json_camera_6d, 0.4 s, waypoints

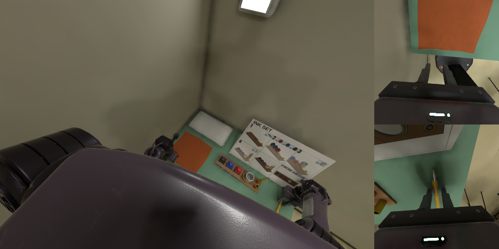R 557 457 733, -22 72 66, 77 54 -33, 24. L -102 200 744, 0 52 85, 81 50 -31, 32. Base. Camera 880, 0 -52 -85
{"right": {"position": [0.557, 0.457, 0.733], "rotation": [0.599, -0.438, 0.670, 0.771, 0.542, -0.334], "gripper": 0.024}, "left": {"position": [-0.102, 0.200, 0.744], "rotation": [0.591, -0.688, 0.421, 0.806, 0.502, -0.313], "gripper": 0.032}, "base": [0.000, 0.000, 0.000]}

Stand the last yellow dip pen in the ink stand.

{"right": {"position": [0.557, 0.457, 0.733], "rotation": [0.598, -0.437, 0.671, 0.771, 0.543, -0.334], "gripper": 0.000}, "left": {"position": [-0.102, 0.200, 0.744], "rotation": [0.591, -0.688, 0.421, 0.806, 0.502, -0.313], "gripper": 0.032}, "base": [0.000, 0.000, 0.000]}
